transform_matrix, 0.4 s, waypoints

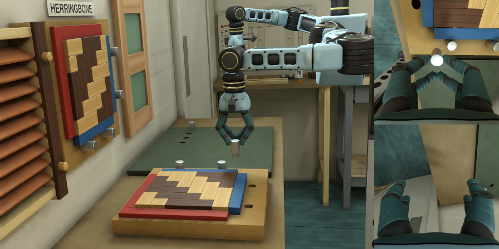R 493 -195 249, 0 0 -100, 0 100 0, 112, tips 19 -66 131, 19 66 131, -19 66 131, -19 -66 131. L 274 530 130, 1 -1 -100, 98 22 1, 20, tips 18 18 131, 19 -17 131, -19 -7 127, -19 8 127. Base. Camera -84 1612 462, 41 -88 -24, -91 -41 -7
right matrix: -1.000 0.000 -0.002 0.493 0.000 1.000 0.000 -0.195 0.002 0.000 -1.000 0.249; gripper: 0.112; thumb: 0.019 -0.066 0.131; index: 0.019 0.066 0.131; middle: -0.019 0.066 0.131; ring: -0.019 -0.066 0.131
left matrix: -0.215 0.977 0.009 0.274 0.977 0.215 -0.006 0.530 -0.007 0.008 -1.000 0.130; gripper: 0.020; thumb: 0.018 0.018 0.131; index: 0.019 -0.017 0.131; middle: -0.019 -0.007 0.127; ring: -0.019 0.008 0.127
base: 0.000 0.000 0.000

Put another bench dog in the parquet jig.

right matrix: -1.000 0.000 -0.001 0.493 0.000 1.000 -0.001 -0.195 0.001 -0.001 -1.000 0.249
left matrix: -0.215 0.977 0.002 0.209 0.977 0.215 0.002 0.611 0.002 0.002 -1.000 0.116; gripper: 0.005; thumb: 0.018 0.011 0.128; index: 0.019 -0.005 0.126; middle: -0.019 -0.006 0.127; ring: -0.019 0.007 0.127
